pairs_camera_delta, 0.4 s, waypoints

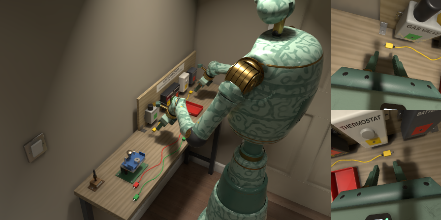R 211 -142 2019, -44 54 72, 51 -51 69, 39. L -26 87 1691, -44 54 72, 52 -50 69, 39. Base. Camera 1982, 2 -81 -59

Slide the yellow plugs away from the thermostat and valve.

R: position x=-29 y=+16 z=+45 rotation rx=-0.4 ry=+0.2 rz=-0.3 | L: position x=-24 y=+18 z=+46 rotation rx=+0.0 ry=-0.4 rz=-0.3 | base forward=+0 left=+0 turn_left=+0.0
